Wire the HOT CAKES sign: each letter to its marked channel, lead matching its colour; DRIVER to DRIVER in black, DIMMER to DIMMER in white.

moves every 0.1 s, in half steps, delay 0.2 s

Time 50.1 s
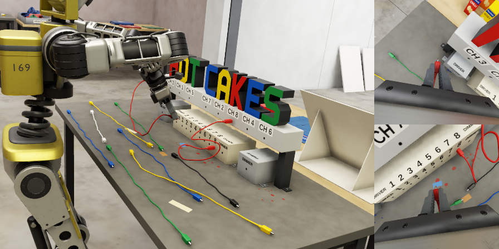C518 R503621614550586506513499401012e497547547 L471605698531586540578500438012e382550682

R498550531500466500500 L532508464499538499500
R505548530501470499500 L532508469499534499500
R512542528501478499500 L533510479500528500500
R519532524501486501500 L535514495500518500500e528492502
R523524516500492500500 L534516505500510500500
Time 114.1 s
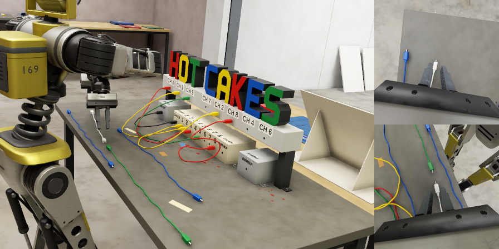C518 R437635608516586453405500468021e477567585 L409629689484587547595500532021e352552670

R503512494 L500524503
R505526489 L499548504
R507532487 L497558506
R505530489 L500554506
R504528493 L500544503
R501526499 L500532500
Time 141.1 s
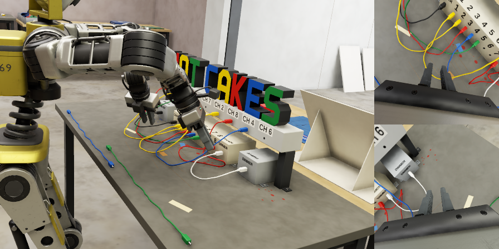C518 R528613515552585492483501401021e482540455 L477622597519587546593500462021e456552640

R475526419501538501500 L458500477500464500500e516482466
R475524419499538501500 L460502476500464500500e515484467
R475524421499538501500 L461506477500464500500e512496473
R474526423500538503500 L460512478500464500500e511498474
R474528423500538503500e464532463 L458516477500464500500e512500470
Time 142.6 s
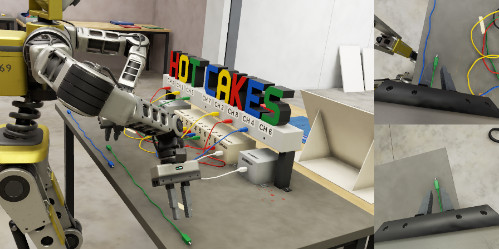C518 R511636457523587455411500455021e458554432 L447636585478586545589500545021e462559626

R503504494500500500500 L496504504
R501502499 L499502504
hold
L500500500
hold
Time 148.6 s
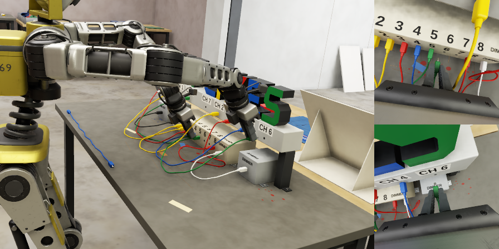C518 R563611543545586523546500411012e493549476 L519634603544587524547500412012e457549638

R507502501 L522510491
L512516490
L505520494
L501516499
L501508501
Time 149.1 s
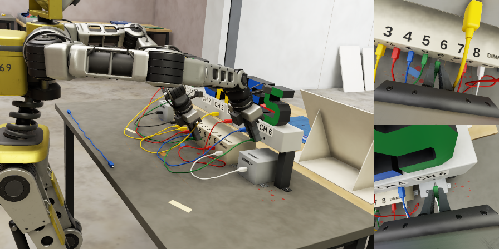C518 R566611543545586523546500411012e494550479 L525636602544587523546500411012e459552635

R506500503 L501502501
R513500507 L504500501
R516500509 L510500504
R516500509 L513500507
R519498509 L517500511
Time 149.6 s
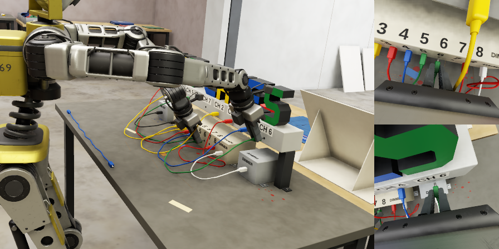C518 R568611544545586523546500411012e494550481 L526638602544587523546500411012e459553634

R523498511 L523500513
R526500513 L527500515
R530500515 L529500516
L526500513
hold
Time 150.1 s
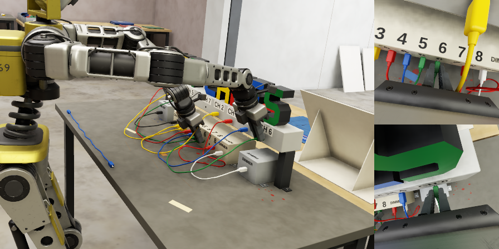C518 R570611546543588522546500411012e495551486 L528638603543588523546501411012e459554633

hold
R510500504 L509500505
R499500499e495486476 L497500500
R496500499 L494500497
hold
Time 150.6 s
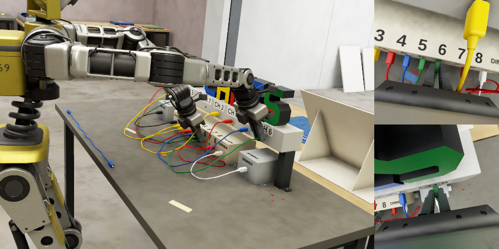C518 R570611546543587523546500411012e495550484 L528638603543587523546500411012e459553634

hold
R497498500500500500512 L496500499500498500512
hold
L497498500500500500500
R500500497
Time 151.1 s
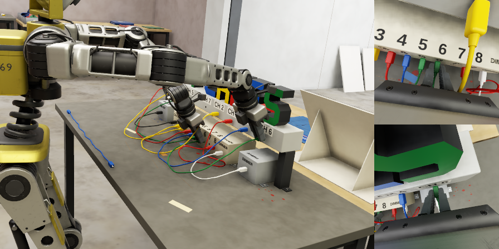C518 R570611546545586523546500411024e495550483 L528638603544587523547500412024e459553634

hold
R499496499 L497494497
R493490496 L491486495
R484482491500502500500 L478474488500494500500
R471476484500506500500 L463464484500488500500
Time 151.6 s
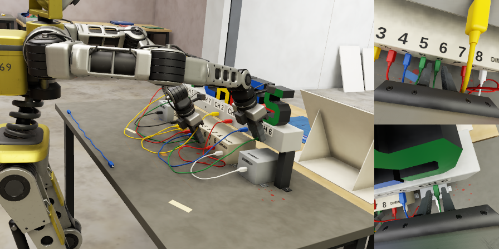C518 R569610545545586523546500411024e494549482 L527637603544587523546500411024e459552634

R454474473500512500500 L444456478500480500500
R438476466500516500500 L429456479500474500497
R427482467500522500500 L418466494500472500500e492466509
R419492470499526501497 L410482514501474501500
R415502483499526501500 L406498538501476501500
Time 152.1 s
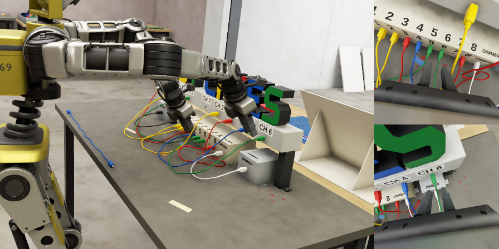C518 R558604539547586519537500407024e490543469 L513627598541586530560500420021e457544636

R414510498501526501500 L405508554500480500500
R411520512501526501500e502492507 L404514561500482500500
R411526521499526501500 L404514561499482501500
R414528524499526501500 L406514562500480503500
R416528522500528500500 L406512562501478501500e449516559
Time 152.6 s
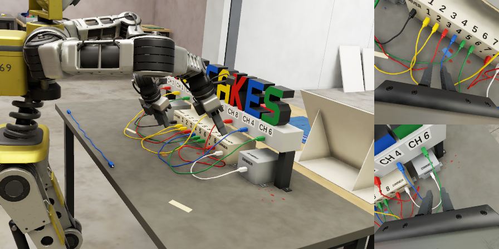C518 R534606537550586507514500401021e489540467 L488627610534586537574500433021e449542650

R418528519500530500500 L406510562500474500500e439530561
R420528518501532501500 L406510565500472500500e425536567
R423528518501534501500 L407508566501470501500e417536565
R425528515500534500500 L409506568501468501500e405536559
R427528516500534500500 L414510570500466500500e398530552
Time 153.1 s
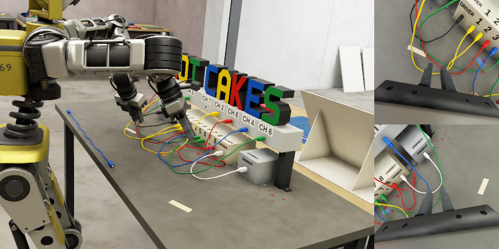C518 R512614543550586493486500401021e494544480 L463630627525587544588499452021e430549667

R425528515500534503500 L421516572500464500500e388530543
R425528515500534503500 L424518574501466501500e382530532
R425528515500534500500 L427518574501468501500e373524523
R424528516500534500500e498520578 L437516564500472500500
R424528516500536500500e494510577 L448510550500478500500
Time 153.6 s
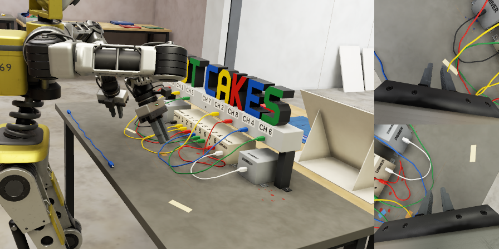C518 R492621547545587478456500410021e496552499 L441633647509587549598500481021e399557677

R425528515500536500500e487506581 L454508539500484500500
R424528513500534500500e485512571 L454506537500484500500
R424526516500534500500e481510570 L450504535500482500500
R424526516501534501500e478516564 L449502534501482501500
R427528513501534501500e476530554 L447502533501484501500
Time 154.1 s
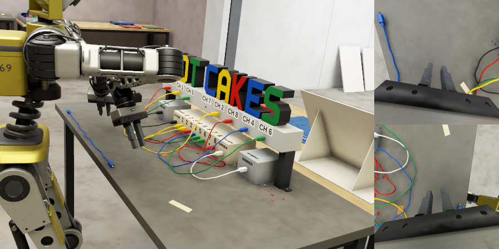C518 R472629551536586465430500428021e492555520 L427636659500587550600500501021e378556677

R431528512500532500500e479538543 L447500533500484500500
R442524509500526500500 L446498528500484500500
R458520504500520500500 L446498526500482500500e437486476
R476514499501512501500 L447496524500482500500e441484475
R489510497501506501500 L443496526500482500500e441482466
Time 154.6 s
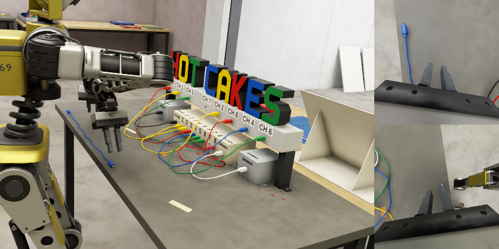C518 R454636555525586456413500451021e487563531 L412636668492587549599500516021e360554671

R496506496 L427496536500476500500
L414500545500472500500
L416506548500474500500
L433510544500478500500e462488464
L458510532501484501500e477498481
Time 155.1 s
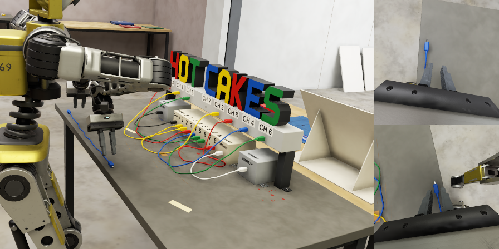C518 R451638554523587456411500454021e486564531 L393636677482587546593500537021e342548659

L479506519
L492504509500498500500
L494502503
hold
hold
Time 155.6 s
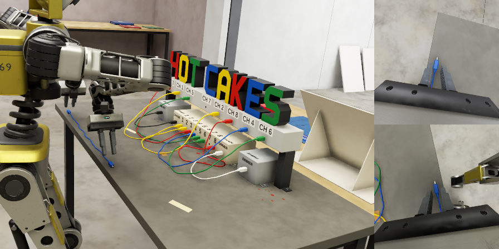C518 R451638554523587456411500454021e486564530 L385637684477587544589500545021e339547656

hold
R507514493 L500514506500498500500
R512528487 L496528510
R510532490 L497532509
R503528497 L499528504
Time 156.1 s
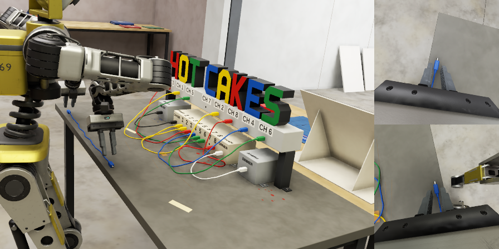C518 R452640553523587456411500454021e487565529 L384639684477587544589500546021e340548658

R500520500 L500520500e520498516
R500512500 L500512500e517492514
Le512494508
hold
L500500500
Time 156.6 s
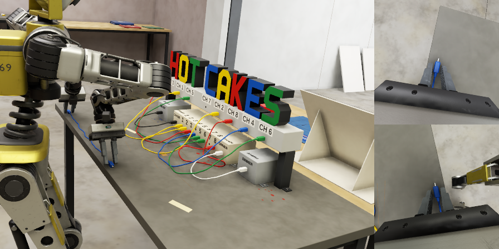C518 R453645552523587456411500454021e486568529 L384645685477587544589500546021e345548661

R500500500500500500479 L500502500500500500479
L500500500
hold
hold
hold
